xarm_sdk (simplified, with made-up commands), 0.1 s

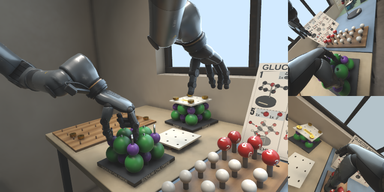R 684 -178 214, 0 2 -100, 100 -3 0, 96, tips 17 -13 122, 29 106 123, 6 107 125, -18 107 121. L 438 -81 106, 0 -1 -100, -79 61 0, 36, tips 17 -10 124, 27 -82 125, 6 -44 75, -13 -40 66. Base. Camera 174 -570 329, 57 80 -20, 80 -59 -8
right.set_servo_cartesian([683.7, -178.4, 213.5, 179.9, -1.1, 88.5])
right.set_gripper_position(850)
right.move_thumb(16.9, -12.7, 121.9)
right.move_index(29.1, 106.0, 123.5)
right.move_middle(5.6, 107.0, 124.6)
right.move_ring(-18.0, 106.8, 121.1)
left.set_servo_cartesian([438.3, -81.2, 105.5, -179.9, -0.4, -127.4])
left.set_gripper_position(322)
left.move_thumb(16.7, -10.0, 123.7)
left.move_index(26.8, -82.2, 125.3)
left.move_middle(5.6, -43.6, 74.7)
left.move_ring(-13.1, -40.3, 66.3)
base.move(0.0, 0.0, 0.0)

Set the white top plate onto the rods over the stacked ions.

right.set_servo_cartesian([685.6, -172.8, 214.1, 179.9, -0.2, 89.1])
right.move_thumb(16.8, -12.7, 121.9)
left.set_servo_cartesian([437.9, -81.8, 105.3, -179.9, -0.5, -127.4])
left.move_thumb(16.7, -9.3, 123.7)
left.move_index(27.2, -82.5, 125.3)
left.move_middle(5.6, -43.7, 74.6)
left.move_ring(-13.4, -40.9, 65.7)
